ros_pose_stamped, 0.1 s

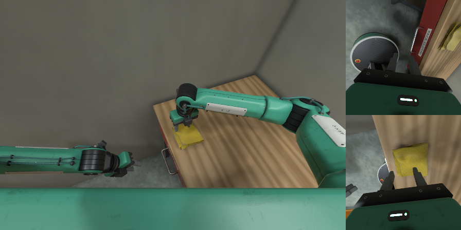R 492 -43 904, -1 2 -100, 39 -92 -2, 53. L 327 166 844, 18 -44 -88, 35 -81 48, 32. Base. Head 0 54. Camera 128 1 1512, 58 0 -82, 0 -100 0
right_pose: {position: {x: 0.4919, y: -0.0427, z: 0.9039}, orientation: {x: -0.979, y: -0.201, z: 0.000, w: 0.012}}
right_gripper: {position: 0.0533}
left_pose: {position: {x: 0.3267, y: 0.1662, z: 0.8440}, orientation: {x: 0.949, y: 0.195, z: 0.046, w: 0.243}}
left_gripper: {position: 0.0319}
base: {forward: 0.0000, left: 0.0000, turn_left: 0.000}
head: {pan: 0.002, tilt: 0.950}

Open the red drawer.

right_pose: {position: {x: 0.5002, y: -0.0635, z: 0.9021}, orientation: {x: -0.979, y: -0.201, z: 0.005, w: 0.035}}
right_gripper: {position: 0.0553}
left_pose: {position: {x: 0.3417, y: 0.1390, z: 0.8241}, orientation: {x: 0.947, y: 0.195, z: 0.047, w: 0.252}}
